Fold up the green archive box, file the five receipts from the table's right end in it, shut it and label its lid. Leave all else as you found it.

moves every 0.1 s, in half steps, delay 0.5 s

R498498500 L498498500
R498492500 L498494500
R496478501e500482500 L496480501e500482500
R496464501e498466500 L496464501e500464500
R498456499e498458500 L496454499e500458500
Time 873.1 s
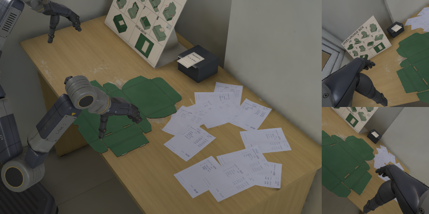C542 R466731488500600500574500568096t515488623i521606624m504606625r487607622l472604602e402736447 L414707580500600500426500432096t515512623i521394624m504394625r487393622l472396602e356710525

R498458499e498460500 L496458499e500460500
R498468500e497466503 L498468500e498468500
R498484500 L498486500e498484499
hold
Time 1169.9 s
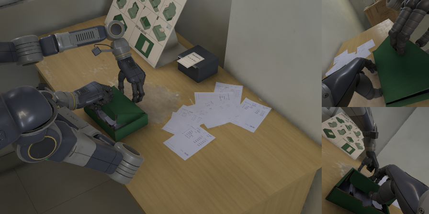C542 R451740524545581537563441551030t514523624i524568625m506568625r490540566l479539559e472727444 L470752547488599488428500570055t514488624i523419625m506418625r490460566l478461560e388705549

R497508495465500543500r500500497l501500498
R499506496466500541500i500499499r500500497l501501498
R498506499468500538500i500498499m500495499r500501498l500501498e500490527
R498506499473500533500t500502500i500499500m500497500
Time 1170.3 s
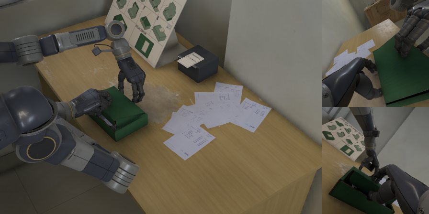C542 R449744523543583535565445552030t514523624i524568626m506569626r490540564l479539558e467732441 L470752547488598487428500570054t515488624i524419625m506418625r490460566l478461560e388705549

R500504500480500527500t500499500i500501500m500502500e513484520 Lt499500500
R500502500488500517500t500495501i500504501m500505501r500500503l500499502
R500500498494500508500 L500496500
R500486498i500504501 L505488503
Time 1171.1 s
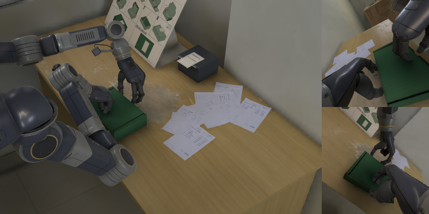C542 R447747521496600497578505562024t515528624i524567625m506567625r490541562l478540556e467730447 L470752547488598487428500570054t516487624i524419625m506418625r490460566l478461560e388705549

L498482500
hold
R500500500
hold
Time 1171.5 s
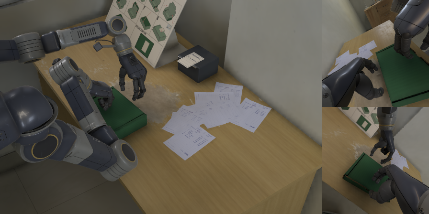C542 R448739520496600497578505562027t515526624i524569625m506568625r490540565l478539558e470725452 L472744549488598487428500570054t515487624i524419625m506418625r490460566l478461560e390699550

hold
B504500500
B513500500
B524500500
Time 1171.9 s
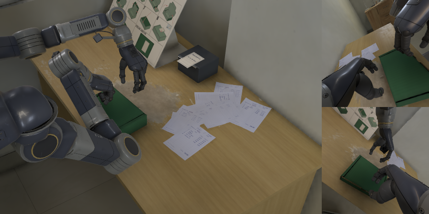C542 R448735519496600497578505562026t515526624i524568626m506568625r490540566l479539559e470724452 L472740549488598487428500570054t515487624i524419625m506418625r490460566l478461560e390698550

B528500500
B523500500
B511500500
hold
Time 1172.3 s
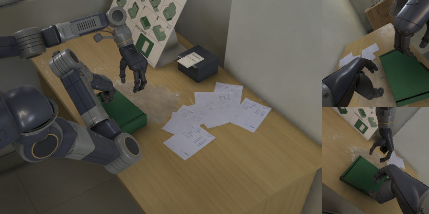C542 R449734520496600497578505562026t515526624i524568626m506568625r490540566l479539560e472724454 L473739550488599488428500570054t515487624i524419625m506418625r490460566l478461560e392698552

hold
hold
hold
hold
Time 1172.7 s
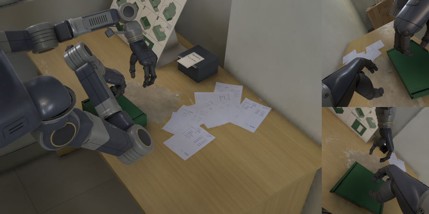C542 R458735528495600496578506562026t515526624i524568626m506568625r490540566l479539560e478724461 L481741558487598487428500570054t515487624i524419625m506418625r490460566l478461560e399698559

hold
hold
hold
hold
